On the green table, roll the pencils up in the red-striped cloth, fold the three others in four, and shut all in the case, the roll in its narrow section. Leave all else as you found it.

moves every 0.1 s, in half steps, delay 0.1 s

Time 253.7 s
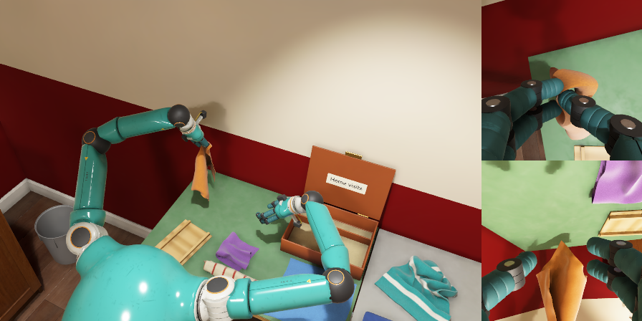C542 R521791514440567543441500419045t500469645i512530646m488531647e564755415 L462753561523587544571516431000t500505645i512493646m488493647e377726531

R489502514503496505500 L494504499506530518500
R489502514503496505500 L494504499506530520500
R489504514503496505500 L494502501506532520500e499496498
R489504514501496504500 L494502501504532517500
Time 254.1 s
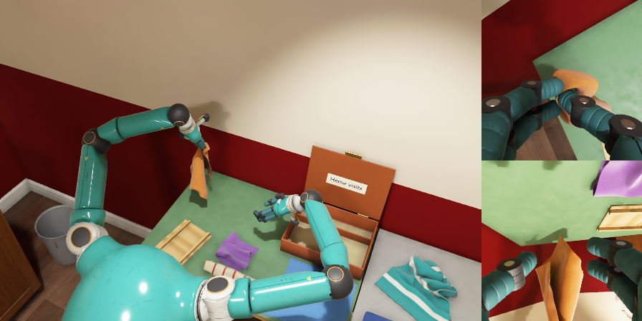C542 R518792517436564542445500417045t500469645i512530646m488531647e564757418 L461754561520588543550528418000t500505645i512493646m488493647e377726531

R489502514501496502500 L494502501505532515500
R487502513503494503500 L494502501507532516500
R489504514503496505500 L494502499507532516500
R489504512501496504500 L492502498505532514500
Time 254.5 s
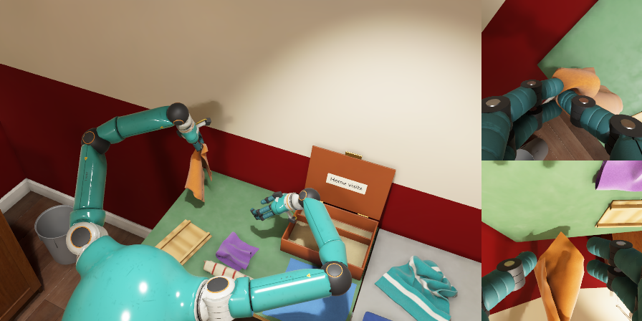C542 R516792520433562541448500415045t500469645i512530646m488531647e564759422 L459754561520589542524537410000t500505645i512493646m488493647e377726532

R487504511501496502500 L492502498505532514500
R487502513503496503500 L494502501507532516500
R489502514503496505500 L494502501507532516500
R489504512501496504500 L494502499507532516500
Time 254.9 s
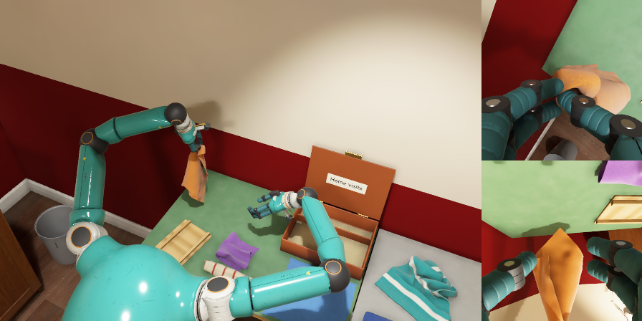C542 R513793523430559540450500413045t500469645i512530646m488531647e563761426 L458755561520589540498542409000t500505645i512493646m488493647e375727532

R489504512501496504500e500520516 L494502499505534515500
R487502513503496503500e500524518 L494502499505534515500e494498499
R489504514503496503500e499522514 L494502501507532516500
R487502511503494505500e498518518 L494500499507532516500
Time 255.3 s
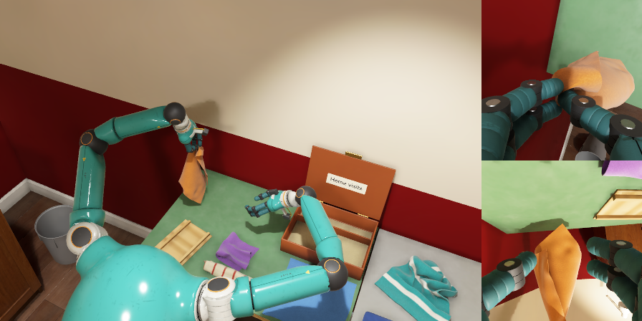C542 R510793526427557539453500412045t500469645i512530646m488531647e563765430 L456755561519590539470543415000t500505645i512493646m488493647e374727532

R487504511e497520520 L494504501505532515500
R489504512501496502500 L494504501505530514500
R491502510503496503500 L494500499505526512500
R492500508e498514508 L496500499504520509500
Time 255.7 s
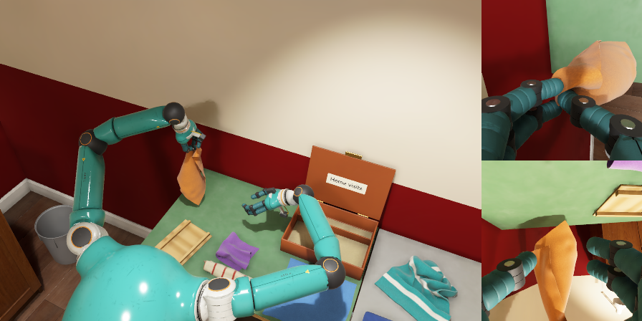C542 R508794528424554537456500410045t500469645i512530646m488531647e563768433 L455756561519590538447542427000t500505645i512493646m488493647e374728532

R495502505500500502500e499516506 L498502500503512507500
R497502503500500502500 L498502500501506504500
hold
hold
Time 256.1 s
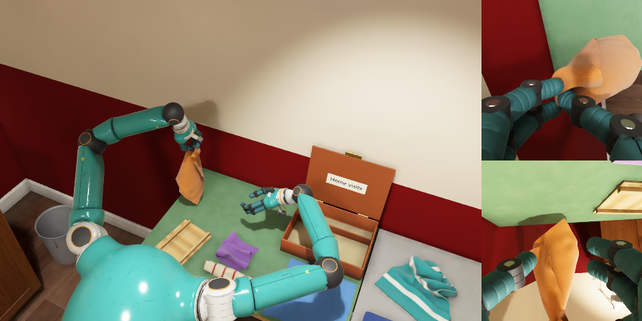C542 R507794529424553536457500410045t500469645i512530646m488531647e562771434 L454756561518591538439541432000t500505645i512493646m488493647e373728532

hold
hold
hold
hold
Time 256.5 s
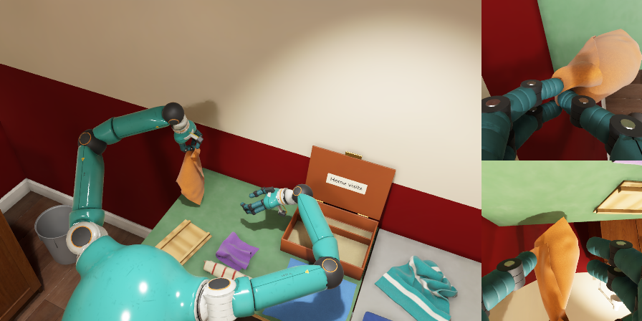C542 R507794529424553537457500410045t500469645i512530646m488531647e562770434 L454756561518591538439541432000t500505645i512493646m488493647e373728532

hold
R489502510501500502500
R475504521501502504500e493528521
R459508534503504505500e491530531
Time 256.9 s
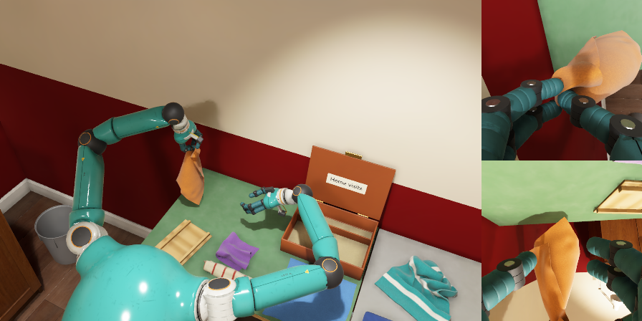C542 R505795531423552537457500410045t500469645i512530646m488531647e562773436 L455756560518591538439541432000t500505645i512493646m488493647e373728532

R451510542505506505500
R446512545504506507500 L500500500
R444510546504506507500
R443512548504506507500e479516544
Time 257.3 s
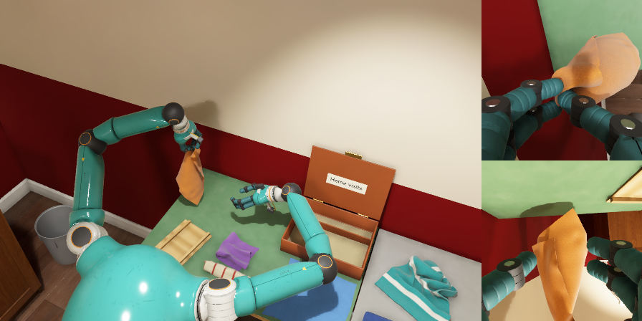C542 R494797540422547541453500412045t500469645i512530646m488531647e558778445 L455756561518591538439541432000t500505645i512493646m488493647e374728532

R443510548504506507500e477512544
R444510546504506507500e475516543
R444512546504506507500e473518543
R449510543504506507500e474516539
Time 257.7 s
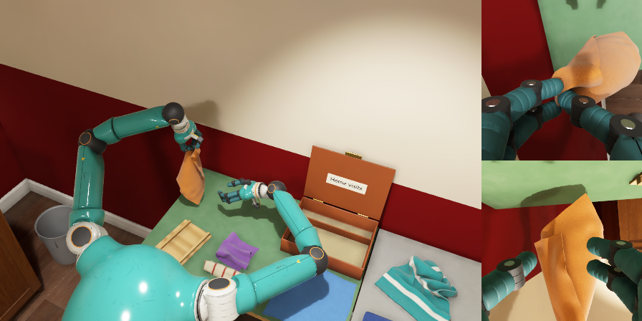C542 R482799550422542546450500413045t500469645i512530646m488531647e553782455 L455756561518591538439541432000t500505645i512493646m488493647e374728532

R456508539503506507500
R466506529503504505500
R477504519501504502500
R488504507
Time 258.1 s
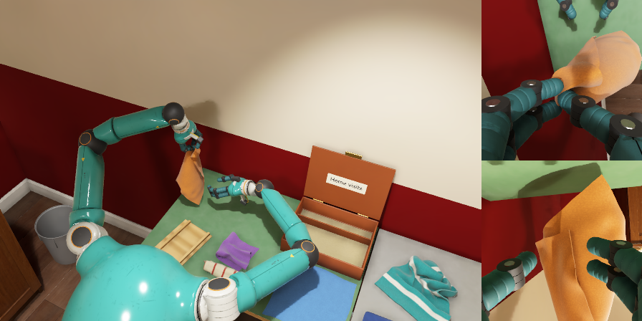C542 R473801558421538549447500415045t500469645i512530646m488531647e548784461 L455756561518591538439541432000t500505645i512493646m488493647e374728532

hold
R500500500
hold
hold
hold
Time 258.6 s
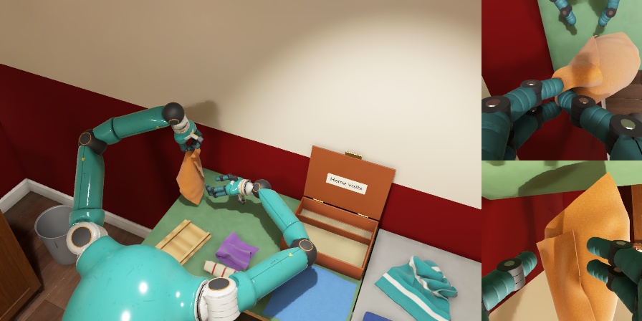C542 R472801559422538550446500416045t500469645i512530646m488531647e548784461 L455756561518591538439541432000t500505645i512493646m488493647e374728532

hold
R493502503
R488502507
R481502512
R476502515
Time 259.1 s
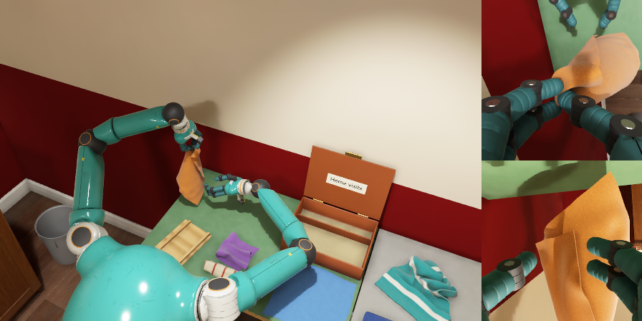C542 R470801560422538550446500416045t500469645i512530646m488531647e547784463 L455756561518591538439541432000t500505645i512493646m488493647e374728532

R473502518
R471502518e480496524
R474504514e483494521
R476504513e486498515
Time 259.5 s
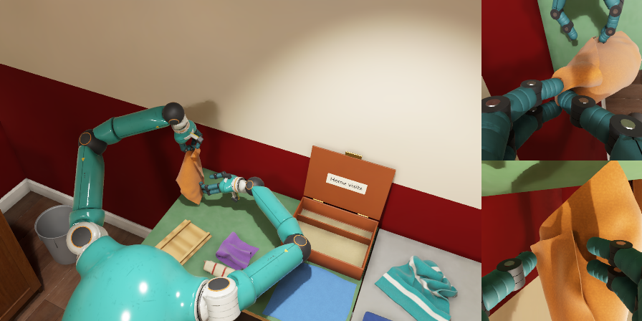C542 R464802563422538549446500416045t500469645i512530646m488531647e543784468 L455756561518591538439541432000t500505645i512493646m488493647e373728532

R483502510e489500512
R488500507e492500508
Re498498501
hold
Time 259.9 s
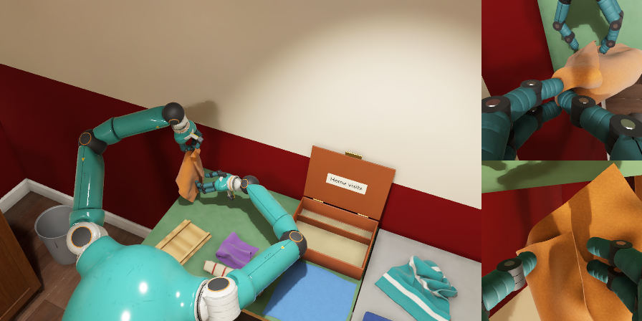C542 R461802565422538550446500416045t500469645i512530646m488531647e541784470 L455756561518591538439541432000t500505645i512493646m488493647e374728532

hold
R500502500
hold
hold
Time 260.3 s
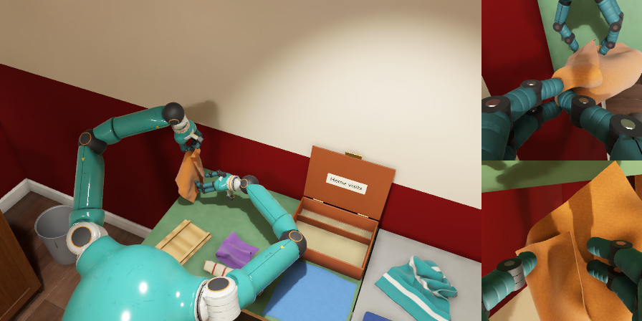C542 R461802565422538550446500416045t500469645i512530646m488531647e541784470 L455756561518591538439541432000t500505645i512493646m488493647e374728532

hold
hold
Rt500501500i500499500m500498500
Rt500505500i500495500m500495500
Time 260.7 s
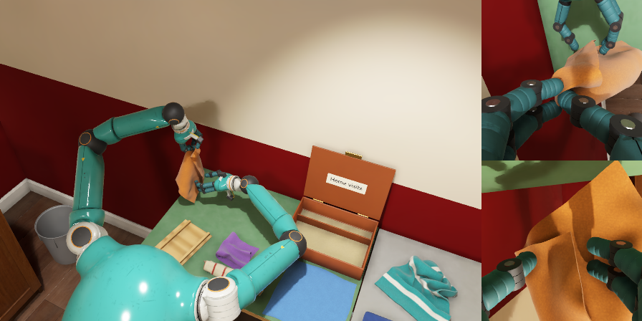C542 R461802565422538550446500416045t500469645i512530646m488531647e541784470 L455756561518591538439541432000t500505645i512493646m488493647e374728532

hold
Rt500505500i500495500m500495500
Rt500505500i500495500m500495500
Rt500505500i500495500m500495500
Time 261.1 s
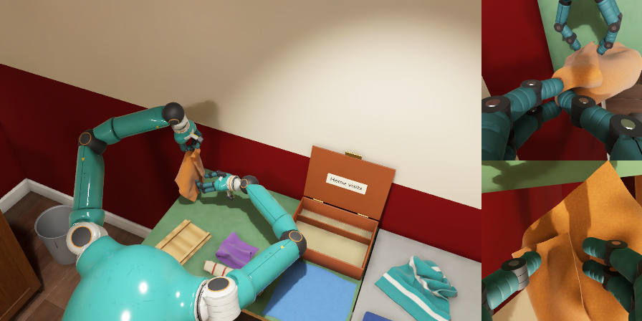C542 R461802565422538550446500416034t500474645i512525646m488525647e541784470 L455756561518591538439541432000t500505645i512493646m488493647e373728532

Rt500505500i500495500m500495500
Rt500504500i500495500m500495500
Rt500504500i500495500m500495500
Rt500504500i500495500m500495500
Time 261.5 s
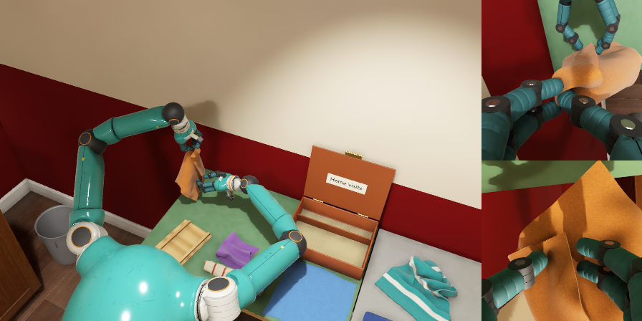C542 R461802565422538550446500416023t500479645i512520646m488520647e541784470 L455756561518591538439541432000t500505645i512493646m488493647e373728532

Rt500504500i500495500m500495500
Rt500504500i500495500m500495500
Rt500504500i500495500m500495500
Rt500504500i500495500m500495500
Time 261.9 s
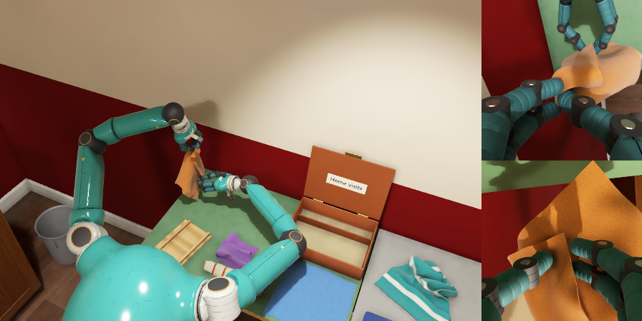C542 R461802565422538550446500416013t500484645i512514647m488514647e541784470 L455756561518591538439541432000t500505645i512493646m488493647e373728532

Rt500504500i500495500m500495500
Rt500504500i500495500m500495500
Rt500504500i500495500m500495500
Rt500504500i500495500m500494500
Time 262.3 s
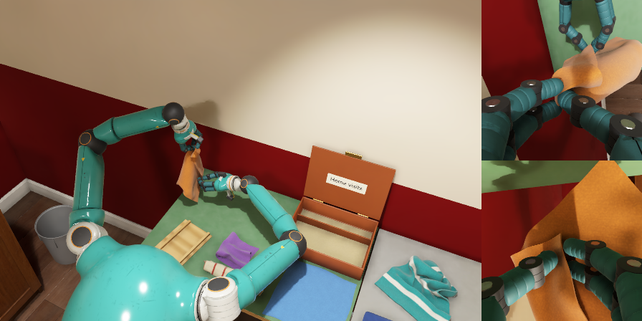C542 R461802565422538550446500416003t500489645i512508647m488509647e541784470 L455756561518591538439541432000t500505645i512493646m488493647e374728532

Rt500504500i500495500m500494500
Rt500505500i500494500m500494500
Rt500503499i500495499m500496499
Rt500510495i500492496m500491496
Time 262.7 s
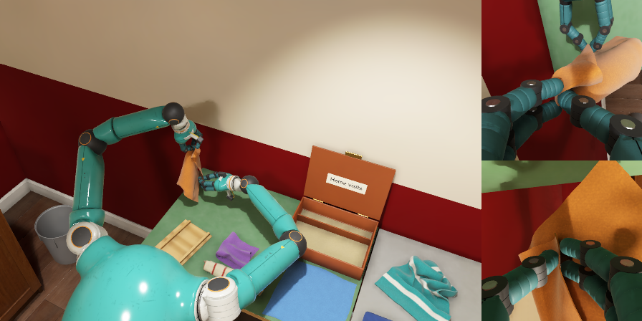C542 R461802565422538550446500416000t500489647i512506648m488505648e541784470 L455756561518591538439541432000t500505645i512493646m488493647e374728532

Rt500518492i500486493m500486493
Rt500522489i500483491m500483491
Ri500483492
hold
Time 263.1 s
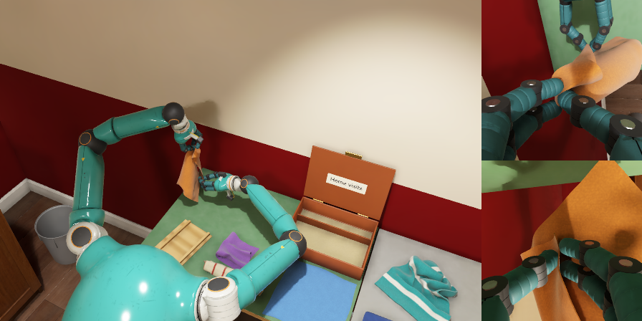C542 R461802565422538550446500416000t500489647i512506648m488505648e541784470 L455756561518591538439541432000t500505645i512493646m488493647e374728532

hold
Rm500484492
hold
hold
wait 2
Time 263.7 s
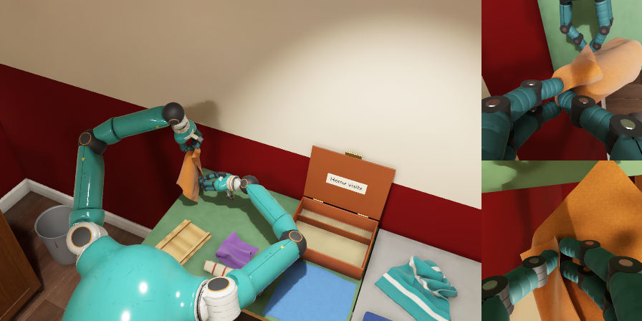C542 R461802565422538550446500416000t500489647i512506648m488504648e541784470 L455756561518591538439541432000t500505645i512493646m488493647e374728532

hold
hold
hold
hold
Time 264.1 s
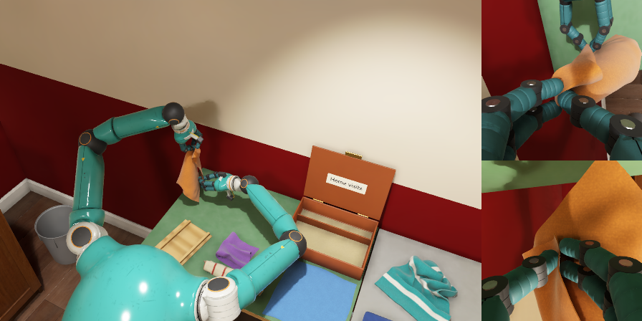C542 R461802565422538550446500416000t500489647i512506648m488504648e541784470 L455756561518591538439541432000t500505645i512493646m488493647e374728532

hold
hold
hold
hold
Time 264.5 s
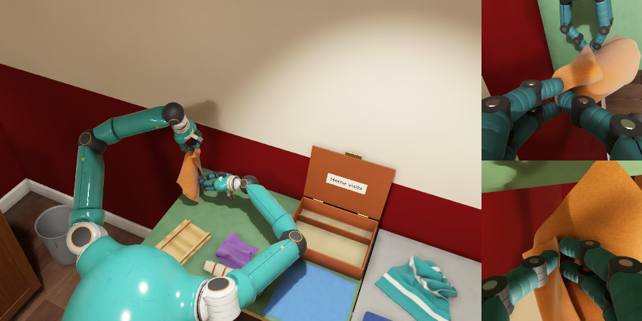C542 R461802565422538550446500416000t500489647i512506648m488504648e541784470 L455756561518591538439541432000t500505645i512493646m488493647e374728532

hold
hold
hold
hold
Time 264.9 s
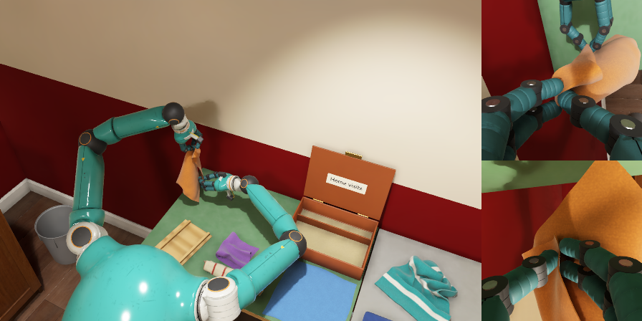C542 R461802565422538550446500416000t500489647i512506648m488504648e541784470 L455756561518591538439541432000t500505645i512493646m488493647e374728532

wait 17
R504498499500500498500 L500500502499494496500
R509496498499500496500 L500502502497486493500
R513492497497500493500 L499502504496478491500
R515490495496502491500 L501504506495472488500
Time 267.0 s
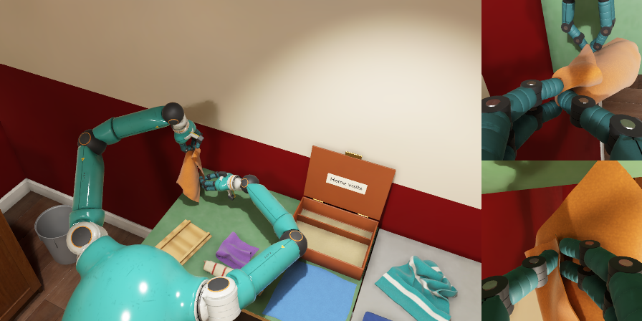C542 R462801565423540549446501416000t500489647i512506648m488504648e541782469 L455756561518591538448542426000t500505645i512493646m488493647e373728532

R518490494495502488500 L501504506493468486500
R518492494495502486500 L501504506493466486500
R518492494495502488500 L501502506493466486500
R517490496496500489500 L501502506493468486500
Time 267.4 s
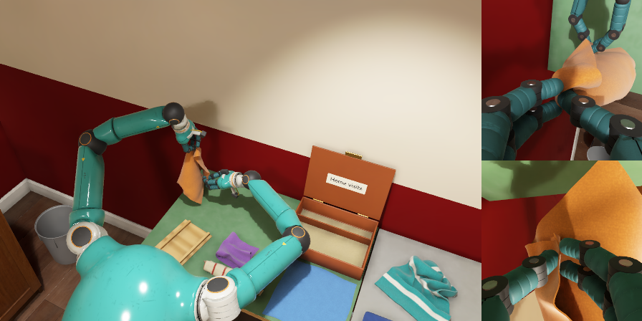C542 R466799564428549549445502417000t500489647i512506648m488504648e543775468 L455757562518591538473542413000t500505645i512493646m488493647e373729533

R519490496496500489500 L499502506493468486500
R522490495495502488500e505464495 L499504506493468486500e497496497
R520492494495502486500 L501504506493466486500
R518490494497502487500 L501502506493466486500
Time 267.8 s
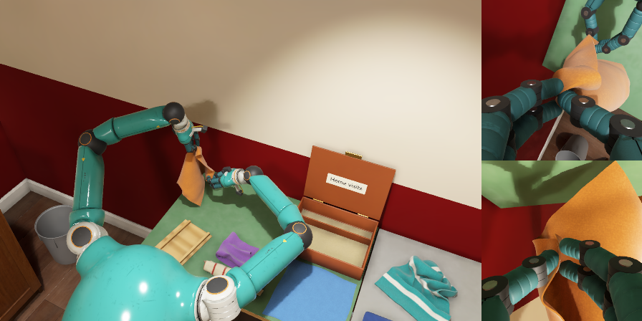C542 R471798563433557548444505417000t500489647i512506648m488504648e544769468 L455758564518591538499539408000t500505645i512493646m488494647e373728532

R517490496495502488500 L501504506493468486500
R519490496495502488500 L500506508493468486500
R517490496495502488500 L498504508493468486500
R517488496496502489500 L500504508495468486500
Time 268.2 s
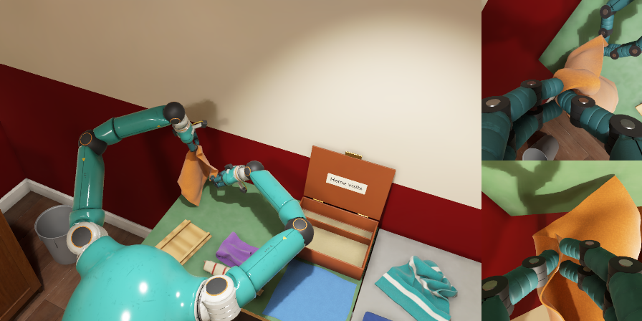C542 R475796561439564547444507418000t500489647i512506648m488504648e544764467 L455759565518591538526533409000t500505645i512493646m488494647e373729533

R517488498496502489500 L500504508495466486500
R517486498497502487500 L501506506493466486500
R517488498497502487500 L501506506493468486500
R517486498497500487500 L500504508493468486500
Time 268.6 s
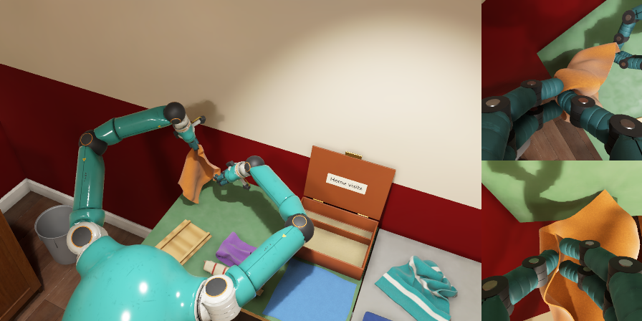C542 R479793561446570546443510418000t500489647i512506648m488504648e544759467 L455760567518591538551525418000t500505645i512493646m488494646e373730533

R517486498497500485500 L500504508493468486500
R515484497497502485500 L500506508493468486500e498498500
R515484499497502485500 L500508508493468486500e496498499
R516482500497502485500 L498506508493466486500e498500500
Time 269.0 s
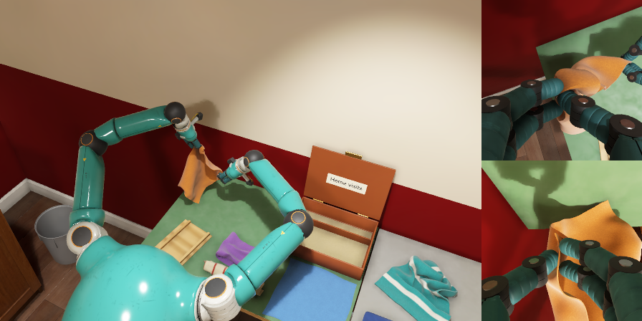C542 R483790560454576545444514419000t500489647i512506648m488504648e542754467 L455761569518591538572514432000t500505645i512493646m488494646e373730533

R515484499497502485500 L500506510493466486500e500502500
R515482499499502485500 L500506510493468486500
R515482499499502485500 L500506508493468486500
R516484500497502485500 L500506508495468486500
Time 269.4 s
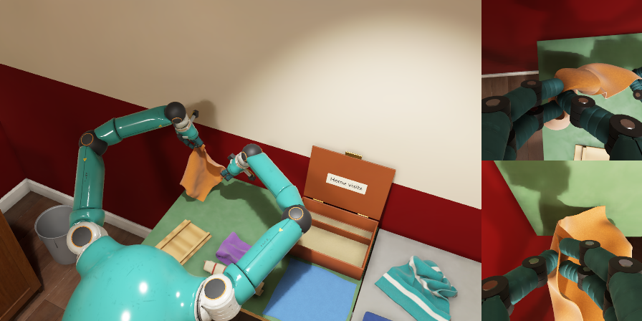C542 R486786560463581545444520419000t500489647i512506648m488504648e540749467 L455762571518591538588503452000t500505645i512493646m488494646e373730533

R514484501497502485500 L500506510495468486500
R514482501497502485500e487474501 L500508510493466486500
R514482501497500485500e488476499 L500508510493466486500
R512482501499500485500e487478503 L500506508493468486500
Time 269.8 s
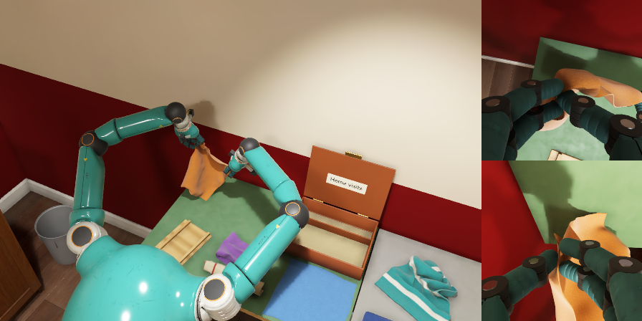C542 R490782560473586544446524419000t500489647i512506648m488504647e538744468 L454764573518591538597491475000t500505645i512493646m488494646e373731534

R512484501497502485500 L500506508493468486500
R512480503497502487500 L500504508493468486500
R510484502499502487500 L500506508493468486500
R507486504499500485500 L502506509493468486500
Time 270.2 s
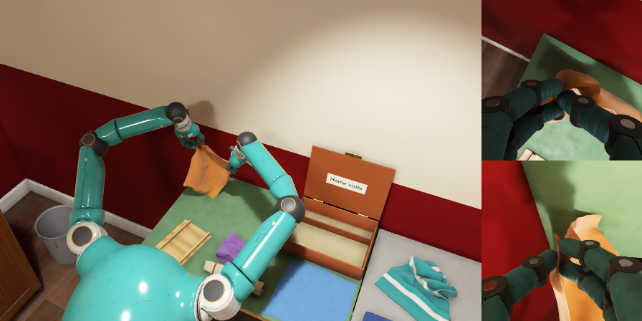C542 R492779561483589543448529420000t500489647i512506648m488504647e535741469 L454765575518591538598480500000t500505645i512493646m488495646e374732534

R505488503499500485500 L502506509493466486500
R505486503497500487500 L500506510493466486500
R505488503497500487500 L500506508493468486500
R505486505499502487500 L500504508495468486500
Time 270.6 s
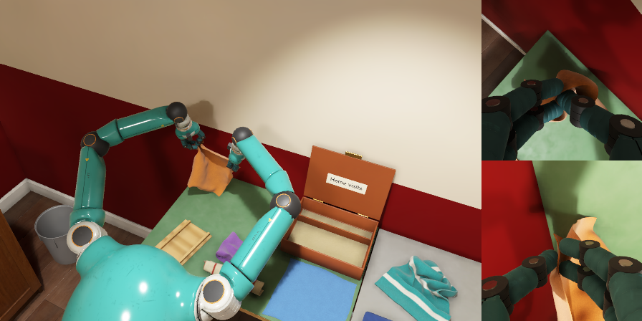C542 R494776561492591541451532419000t500489647i512506648m488504647e531738471 L455766577518591538592471526000t500505645i512493646m488495646e374732535

R505486503499502487500 L502504509495466486500
R503486503499500487500 L502504509493466486500
R505488505499500485500 L500506510493468486500
R504488507497500485500 L500504510493468486500e500496498
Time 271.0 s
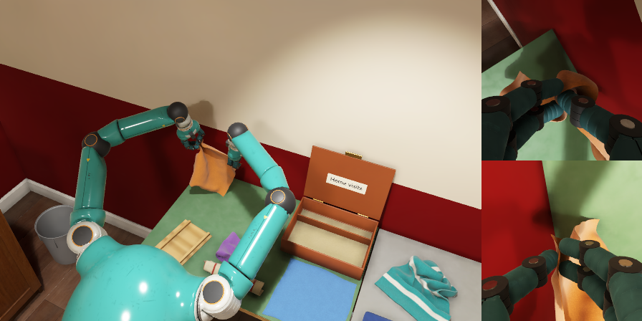C542 R495773562501591541454537419000t500489647i512506648m488504647e527735472 L455767579518591538579464549000t500505645i512493646m488495646e375733535

R503488505497500487500 L500504508493468486500
R503486505499500487500 L500504508493468486500
R505486505499500487500 L500506508493466486500
R505486505499500487500 L502504511493466486500
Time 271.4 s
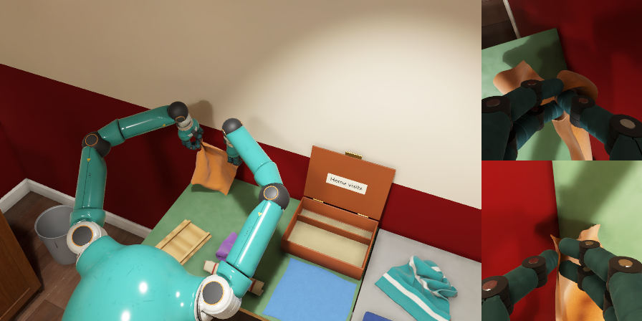C542 R496770563510591539458539418000t500489647i512506648m488504647e522733474 L455768580518591538560459569000t500505645i512493646m488495646e375733535

R503488503499500487500 L500504510495470486500
R505490503498502489500 L500504508496474489500
R503492503498502491500 L499502506496480493500
R504496501499500494500 L499502504497486495500
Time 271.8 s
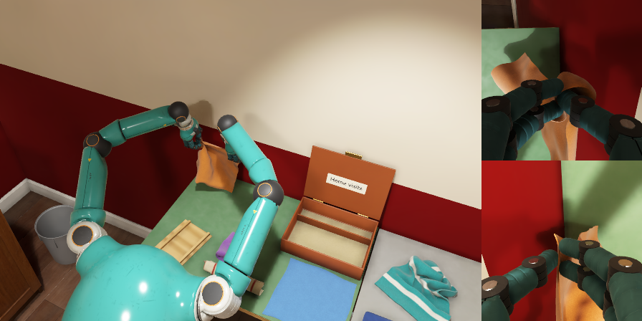C542 R497768564517591538460542418000t500489647i512506648m488504647e518731476 L456769582518591538542458580000t500504645i512493646m488495646e376733535

R504498501
L498500501500498500500
hold
hold
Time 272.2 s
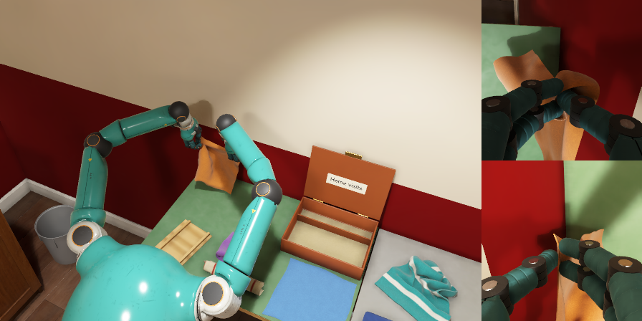C542 R497767564518591538461542418000t500489647i512506648m488504647e518731476 L456769582518591538539458582000t500504645i512493646m488495646e376734535

hold
hold
hold
hold
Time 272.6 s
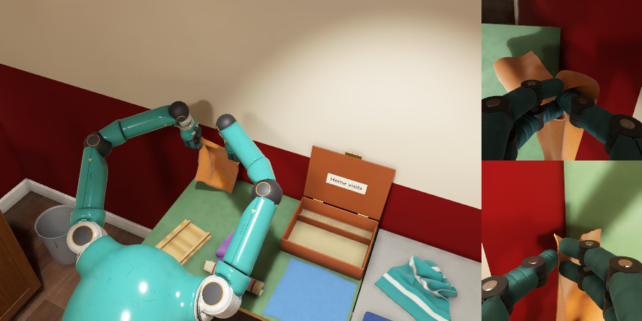C542 R497767564518591538461542418000t500489647i512506648m488504647e518731476 L456769582518591538539458582000t500504645i512493646m488495646e376734535

hold
hold
hold
hold
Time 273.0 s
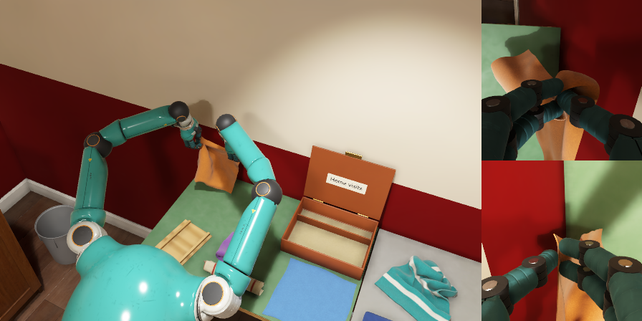C542 R497767564518591538461542418000t500489647i512506648m488504647e518731476 L456769582518591538539458582000t500504645i512493646m488495646e376734535

hold
hold
hold
hold
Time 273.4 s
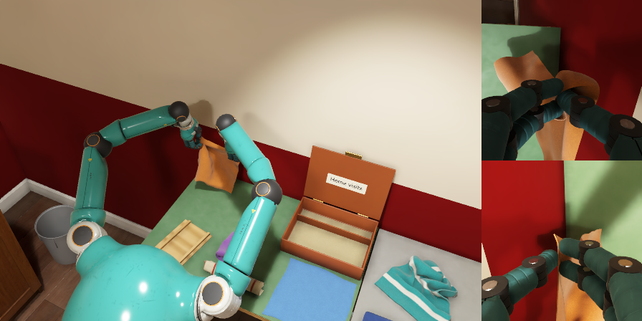C542 R497767564518591538461542418000t500489647i512506648m488504647e518731476 L456769582518591538539458582000t500504645i512493646m488495646e376734535

hold
hold
hold
hold
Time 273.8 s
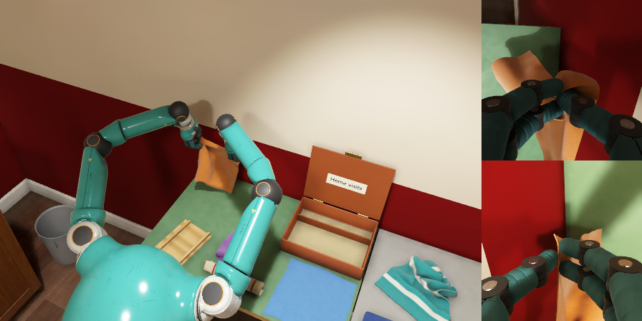C542 R497767564518591538461542418000t500489647i512506648m488504647e518731476 L456769582518591538539458582000t500504645i512493646m488495646e376734535

hold
hold
hold
hold
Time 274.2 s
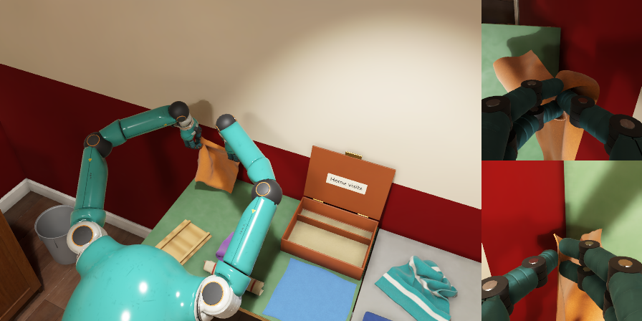C542 R497767564518591538461542418000t500489647i512506648m488504647e518731476 L456769582518591538539458582000t500504645i512493646m488495646e376734535

hold
hold
hold
hold
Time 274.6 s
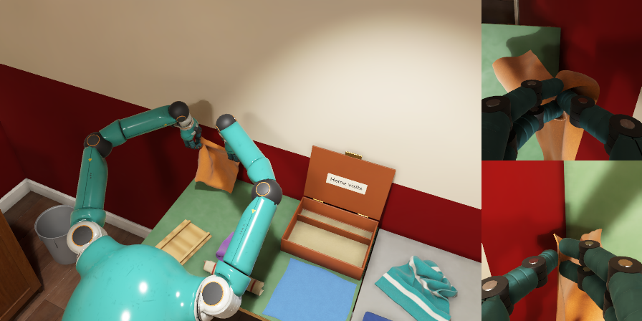C542 R497767564518591538461542418000t500489647i512506648m488504647e518731476 L456769582518591538539458582000t500504645i512493646m488495646e376734535

hold
hold
R505500503 L501504504502500500500
R508500508502500499500 L506508510
R511500513 L511512515502500499500
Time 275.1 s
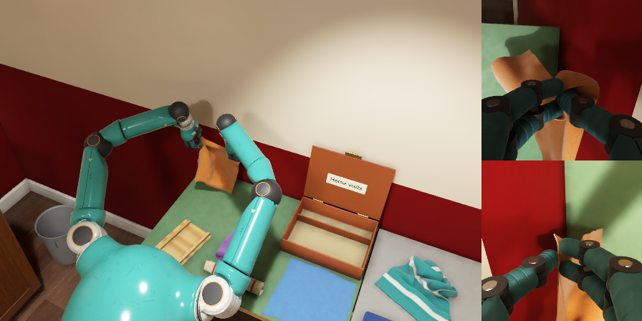C542 R498767565519590539462543418000t500489647i512506648m488504647e517731476 L456770583518590539539457582000t500504645i512493646m488495646e377734536

R515500516502500499500e493500503 L512516517504500499500
R516502518504500499500e495500503 L514518518504500499500
R516500518504500499500 L514518518504500499500
R518500519504500499500 L514518518
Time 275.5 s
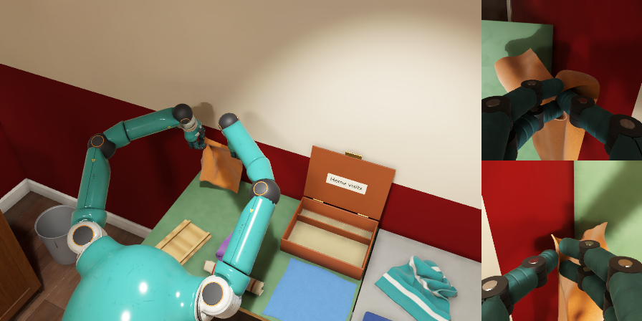C542 R501767569519589541462545419000t500489647i512506648m488504647e516732477 L460773587520589541538454581000t500504645i512493646m488495646e379736537

R518500519504502499500 L516518520504502499500
R518500519505502497500 L516518520
R516500518505500497500 L514518520504500499500
R516500518 L512518517504500499500
